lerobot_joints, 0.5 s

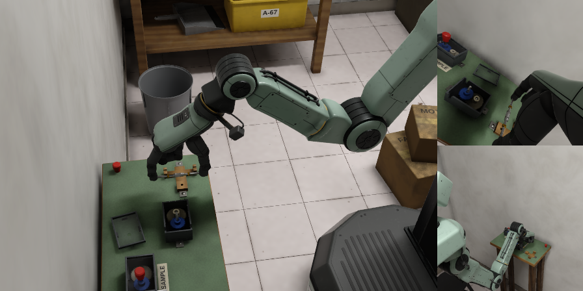R joints -2 26 104 -4 -92 5, 703 26 69, 0 0 -100, 100 -8 0, 59, tips 19 3 149, 19 110 150, 8 52 79, -13 49 71. Torso joints 549. Base. Camera 784 837 932, -15 -70 -69, -98 21 0
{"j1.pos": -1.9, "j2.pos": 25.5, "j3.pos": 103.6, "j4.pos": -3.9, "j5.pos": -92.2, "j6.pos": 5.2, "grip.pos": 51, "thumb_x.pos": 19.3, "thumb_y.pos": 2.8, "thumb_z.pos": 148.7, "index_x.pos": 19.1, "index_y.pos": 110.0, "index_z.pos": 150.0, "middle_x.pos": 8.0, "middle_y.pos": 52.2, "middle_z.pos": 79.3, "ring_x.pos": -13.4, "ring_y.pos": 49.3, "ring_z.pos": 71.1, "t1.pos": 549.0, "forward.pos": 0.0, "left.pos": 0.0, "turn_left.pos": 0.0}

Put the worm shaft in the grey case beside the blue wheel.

{"j1.pos": -13.2, "j2.pos": 30.0, "j3.pos": 97.3, "j4.pos": -10.2, "j5.pos": -91.4, "j6.pos": 13.9, "grip.pos": 38, "thumb_x.pos": 19.3, "thumb_y.pos": 9.8, "thumb_z.pos": 149.7, "index_x.pos": 19.3, "index_y.pos": 103.1, "index_z.pos": 151.0, "middle_x.pos": 8.0, "middle_y.pos": 52.7, "middle_z.pos": 78.4, "ring_x.pos": -13.4, "ring_y.pos": 50.1, "ring_z.pos": 69.5, "t1.pos": 548.9, "forward.pos": -0.2, "left.pos": 0.0, "turn_left.pos": 0.0}
